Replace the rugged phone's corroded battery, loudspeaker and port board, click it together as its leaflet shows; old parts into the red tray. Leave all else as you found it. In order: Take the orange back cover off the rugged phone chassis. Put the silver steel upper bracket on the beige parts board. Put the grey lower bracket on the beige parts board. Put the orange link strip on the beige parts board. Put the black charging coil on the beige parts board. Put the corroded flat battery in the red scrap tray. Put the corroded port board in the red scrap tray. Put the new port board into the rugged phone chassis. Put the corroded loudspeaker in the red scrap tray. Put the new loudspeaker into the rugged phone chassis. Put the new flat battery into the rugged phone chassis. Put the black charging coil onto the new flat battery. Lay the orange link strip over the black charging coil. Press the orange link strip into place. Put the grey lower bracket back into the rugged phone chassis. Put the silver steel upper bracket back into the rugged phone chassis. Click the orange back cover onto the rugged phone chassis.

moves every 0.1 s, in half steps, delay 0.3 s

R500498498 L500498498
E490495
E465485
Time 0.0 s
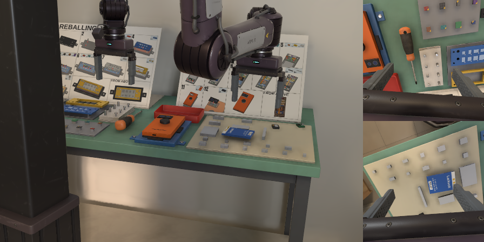C519 R554581525500600500412500547110e512534447 L453579570500600500412500547110e388481550

E435472
E413462
E411461
E432470
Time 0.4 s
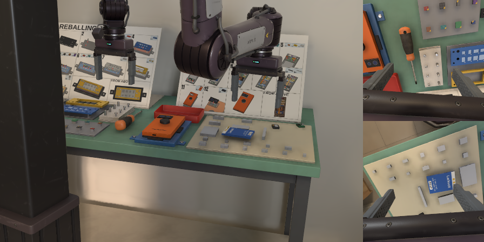C519 R554581525500600500412500547110e512534447 L453579570500600500412500547110e388481550

hold
hold
hold
hold
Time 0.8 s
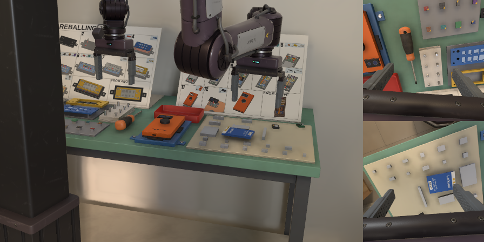C519 R554581525500600500412500547110e512534447 L453579570500600500412500547110e388481550

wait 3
R502498499
R503494508503496498500
R507486522508490491500
R510476543512482486500
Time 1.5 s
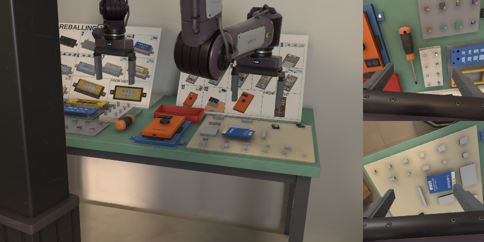C519 R554581525500600500412500547110e512534447 L453579570500600500412500547110e388481550

R512466559517474482500
R507458572520468477500
R500454580524460475500
R493452583522452473500
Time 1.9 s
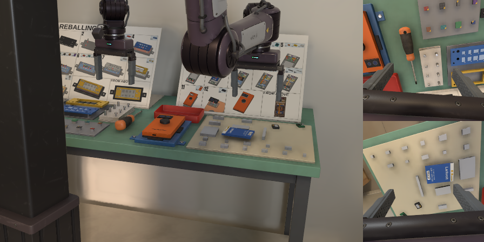C519 R556577533507599507408504538110e515534448 L453579570500600500412500547110e388481551

R483454580522448473500e568472517
R473462570518444474500e575466516
R467474555514440475500e574462512
R468488537509436476500e578458507
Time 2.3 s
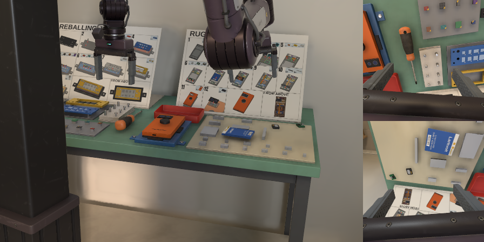C519 R555568551521594528402519509110e525531450 L453579570500600500412500547110e388481551

R478500511502436479500e583450500
R493514480494438482500e584442495
R508526451486442485500e583436487
R527536422477448490500e578432481
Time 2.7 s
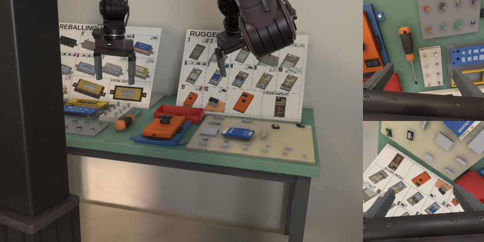C519 R548564563521586546414539467110e542523452 L453579570500600500412500547110e388481550

R540542397469456496500e568430477
R550542380466466501500e557434472
R554538372464476502500e548438471
R551530369464484505500e540444473
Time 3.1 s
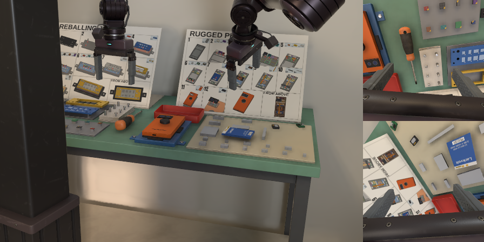C519 R551570550512591541440539430110e560510448 L453579570500600500412500547110e388481550

R548520374466490505500e531452474
R541512389470496507500e523460478
R530506410476498505500e515470484
R519502433482500503500e508480491
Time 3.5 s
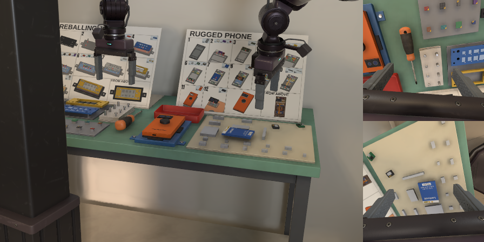C519 R563578523504598517452517414110e571496440 L454579570500600500412500547110e388481550

R512500459490500503500e503490498
R504498482e501496504
hold
hold
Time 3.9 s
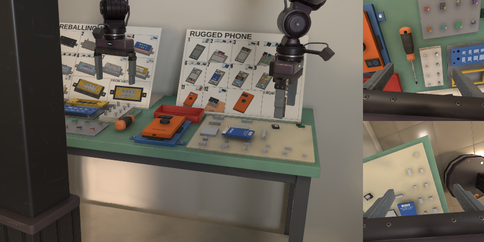C519 R569580505501600501453501412110e575489434 L454578570500600500412500547110e388481550

hold
R497498500500502500500
L504498492500500500460
R499498498500500500500 L518498481500500500460
L538498467500500500460
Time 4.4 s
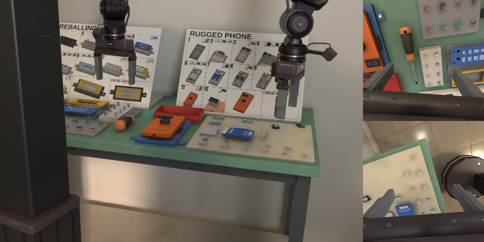C519 R570580504500600500453500412110e576488434 L454579570500600500412500547110e388481550

L558498451
L574498439500500500460
L579498433500500500460
L578498434502500499474e577514499
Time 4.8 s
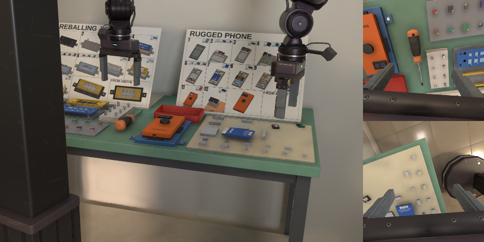C519 R570580504500600500453500412110e576488434 L460578565500600500412500547100e391482551

L578498434e580510497
L579498435500500500500
L579498435
L578498434e588504481
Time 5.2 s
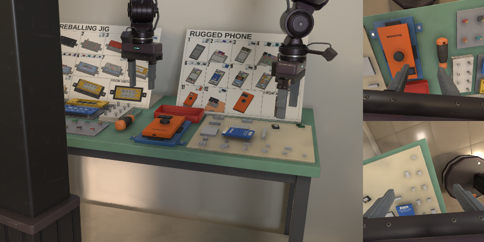C519 R570580504500600500453500412110e576488434 L477578551500600500412500547052e405486551

L576498435e587490479
L571496441e585492473
L560498447e570500470
L546498458
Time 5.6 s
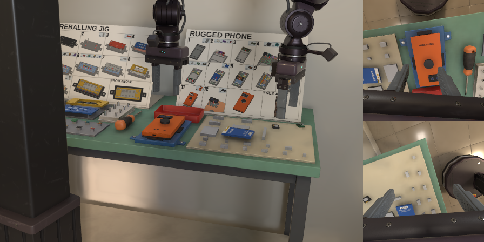C519 R570580504500600500453500412110e576488434 L496578537500600500412500547052e424488548

L530498473
L517498482
hold
hold
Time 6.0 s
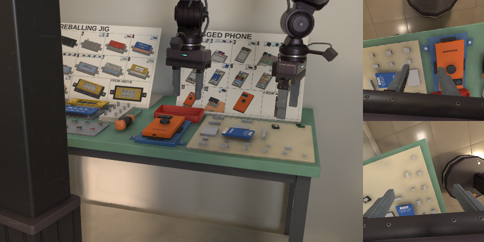C519 R570580504500600500453500412110e576488434 L509578526500600500412500547052e439487543

L497498500
hold
hold
hold
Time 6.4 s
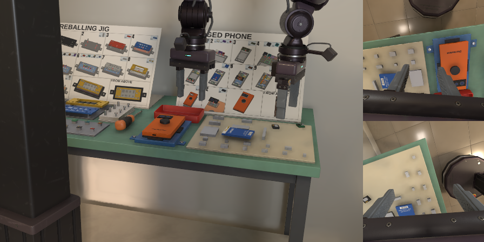C519 R570580504500600500453500412110e576488434 L510578525500600500412500547052e442487541

hold
hold
L493498498
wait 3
B501500503
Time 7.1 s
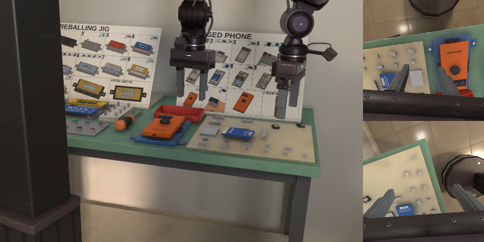C519 R570580504500600500453500412110e576488434 L510578525500600500412500547052e442487541

B505499515
B511499533
B517498548
B520498556
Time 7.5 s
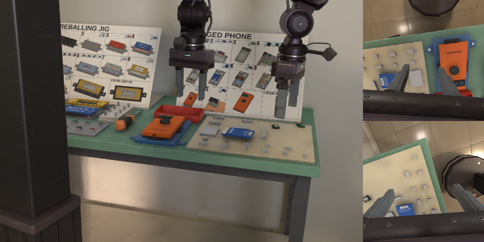C519 R570580505500600500453500412110e576488435 L510578525500600500412500547052e441487541

B520498556
B517498548
B511499533
L497494488 B504500515
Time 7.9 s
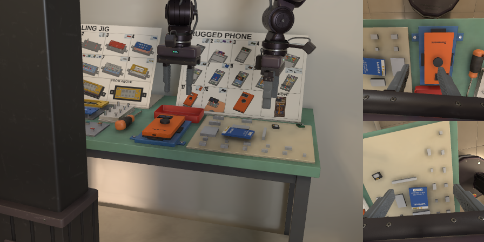C519 R562580529500600500467500406110e578488457 L500578541500600500406500533052e432487545

hold
hold
hold
hold
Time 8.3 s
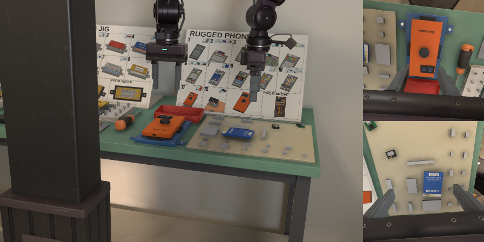C519 R556580542500600500475500403110e579488475 L493578548500600500403500525052e423487547

hold
hold
hold
hold
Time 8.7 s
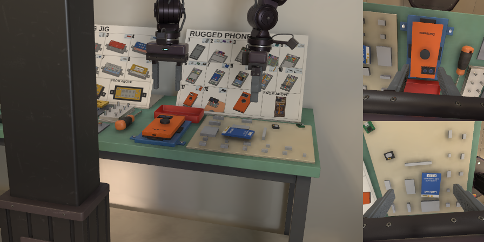C519 R557580541500600500475500403110e579488475 L494578547500600500403500525052e423487547

hold
hold
R497508499e496512506 L497508499e504510498
R496524502e496528506 L496524500e504526498
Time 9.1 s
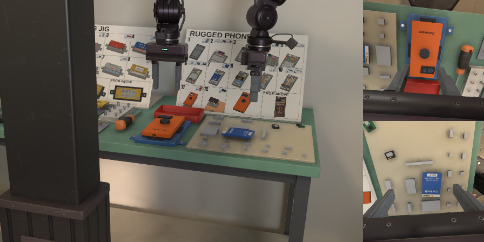C519 R556580541500600500475500403110e579488475 L493578547500600500403500525052e423487547

R497536499e498538505 L497536499e504536498
R497536499e498540505 L497536499e504538500
R497526499e500532504 L497528499e504530500
hold
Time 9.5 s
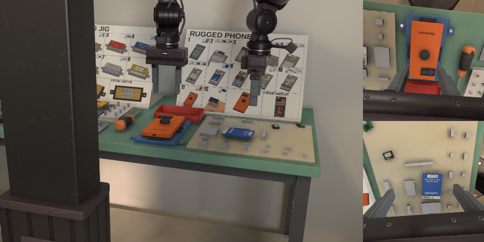C519 R556584541500600500475500403110e578491475 L493582547500600500403500525052e423490547

R498498496 L497500497
hold
R497500497
hold
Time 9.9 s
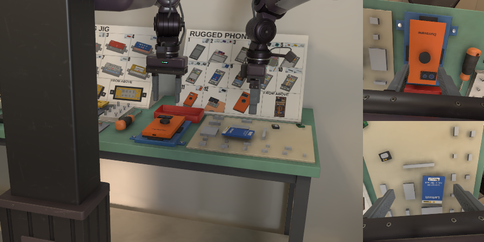C519 R557589542500600500475500403110e579497475 L493587547500600500403500525052e423496547

L497502499
L497514497
L493530494
L493546494
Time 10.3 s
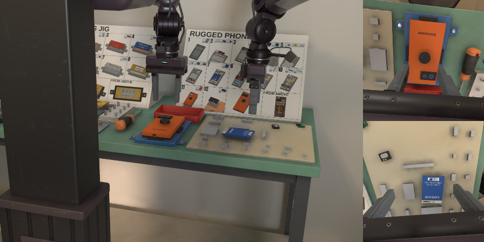C519 R556589541500600500475500403110e579496475 L493587547500600500403500525052e423496547

L494552496
L494546496
L495536498
L497526499
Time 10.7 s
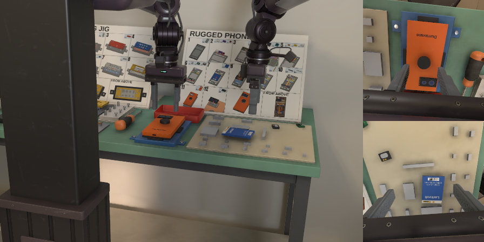C519 R556589541500600500475500403110e579496475 L493595547500600500403500525052e423499546

L497514499
L497506499
hold
hold
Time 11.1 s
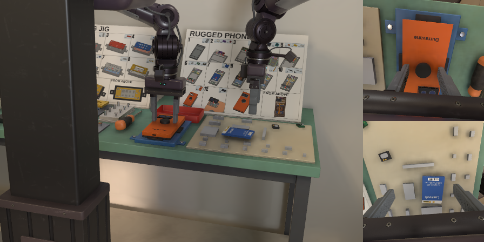C519 R556589541500600500475500403110e579496475 L492602547500600500403500525052e425503544

hold
L497498497500500500460
L497498497500500500460
L497498499500500500460
hold
L499498498502500499460
L497498497502500499470
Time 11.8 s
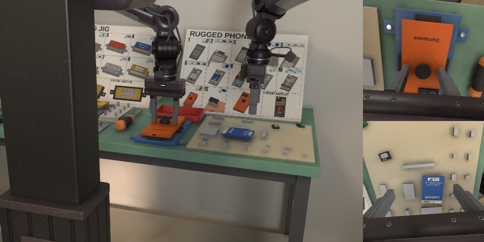C519 R556589541500600500475500403110e579496475 L492603547500600500403500525052e425504543

hold
hold
hold
hold
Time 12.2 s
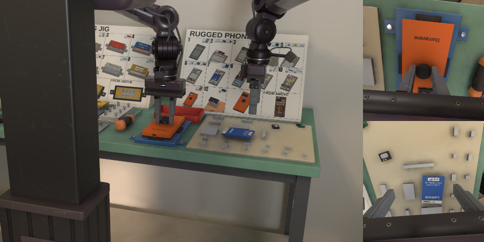C519 R556589541500600500475500403110e579496475 L492603547500600500403500525028e424504543

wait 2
R497498497500500500460 L497490497
R497498497500500500460 L497482497
R497498497500500500460 L497474497
L497464499
L495460498
R496498500 L490450502
R478500505500500500460 L463452510e466472521
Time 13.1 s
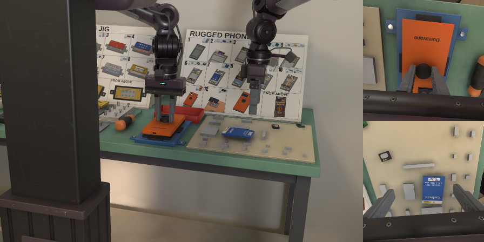C519 R557589542500600500475500403110e579496475 L493600547500600500403500525028e424503544

R456500510500500500460 L430462515
R426500516499500498460e481506541 L407478516
R406500519501500497460e474498557 L399492518
R396500521502500499464e467496564 L398498520
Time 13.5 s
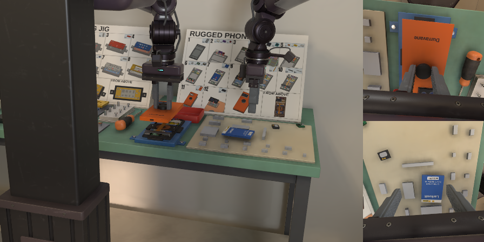C519 R555589542499600500475500403077e578497476 L489591547500600501403500525028e419498547

R396500521500500500500e460496569 L399498519
R398502522e452500571 L403500518
R398502522e444498572 L408500518
R398502522e440498567 L419498515
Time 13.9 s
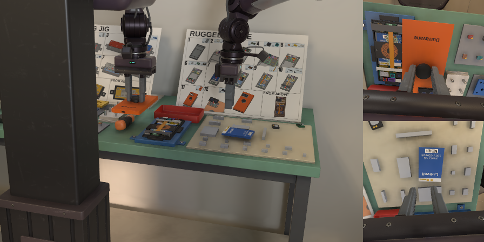C519 R536590546500600500475500403020e573497486 L468588552500600501403500525028e398495550

R402502520e436494564 L433498511
R413506516e437496556 L451498508
R429506513 L469498505
R457512507 L487498501
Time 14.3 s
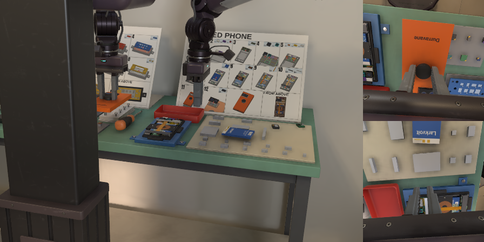C519 R514590551500600500475500403012e562497501 L448588556500600500403500525028e380492547

R479514502
R493508499
R499502498 L503498497
hold
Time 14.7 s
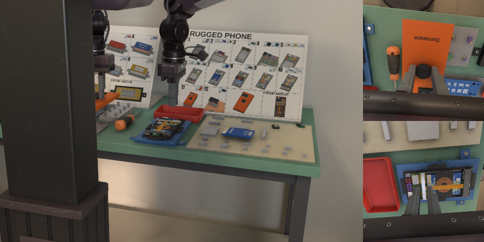C519 R498592555501600500475500403012e550497510 L440588558500600500403500525028e373491545

hold
hold
hold
hold
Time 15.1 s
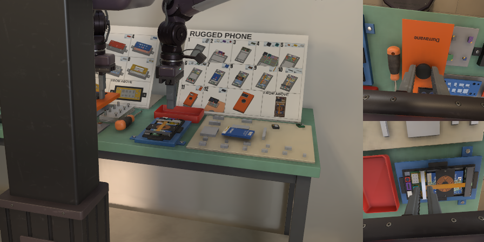C519 R497594555500600500475500403012e549498510 L441588558500600500403500525028e373491545

R502498495 L504498498
hold
hold
R501498497
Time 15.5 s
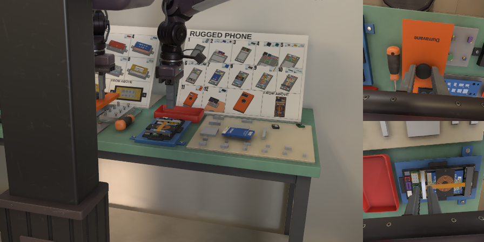C519 R497594555500600500475500403012e549498510 L441588558500600500403500525028e373491545

hold
R501500497 L501500497
R502516499
R504534500
R504542500500502500500
R502540499
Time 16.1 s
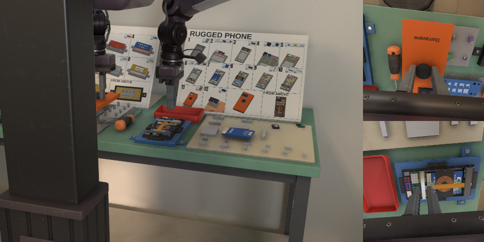C519 R497594555500600500475500403012e550498510 L441588558500600500403500525028e374491545

R501530497
R501518497
R500508496
hold
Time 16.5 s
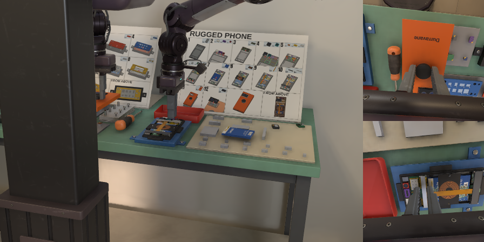C519 R498602555500600500474500403012e547502510 L441588558500600500403500525028e374491545

hold
R500498500500500500488
hold
hold
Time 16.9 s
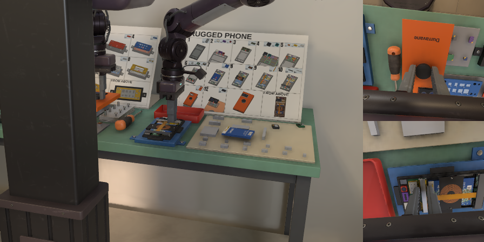C519 R498605555500600500474500403012e546503509 L441588558500600500403500525028e374491545

hold
R502498499
hold
R502496499
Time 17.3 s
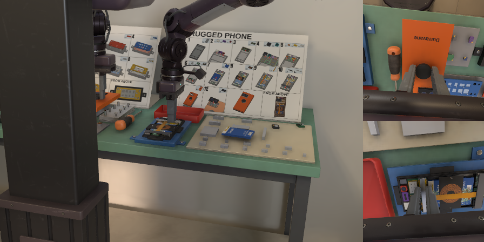C519 R498605555500600499474499403008e546503510 L441588558500600500403500525028e374491545

R502490499
R502480499
R509468501
R519466503
R545470513
R573476523
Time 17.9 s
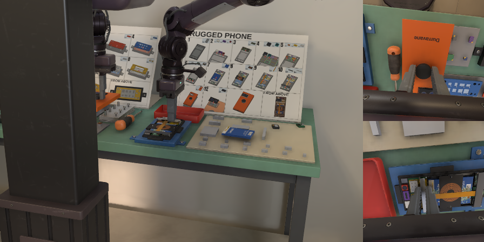C519 R498603556500600500474500403008e547502510 L441588558500600500403500525028e374491545

R591486528
R594494531
R594500531
R590506531502498499500
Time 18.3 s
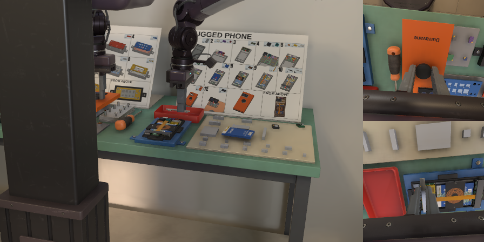C519 R507597559501600500474500403008e552498508 L441588558500600500403500525028e374491545

R575516527
R555524517
R527526508500500500500
R509524501e480506513
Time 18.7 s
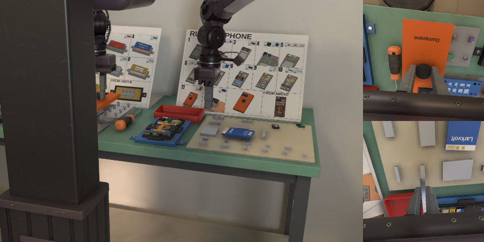C519 R526597565500600499474500403008e557496506 L441588558500600500403500525028e374491545

hold
R499502498
hold
hold
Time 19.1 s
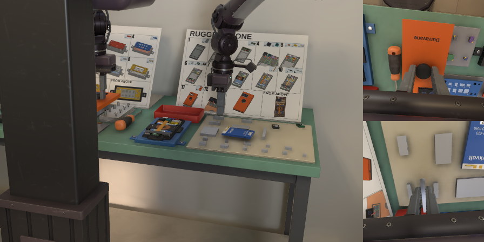C519 R536603569500600500475500403008e555497507 L441588558500600500403500525028e374491545

R498498496
L499498498
hold
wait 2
R498498496
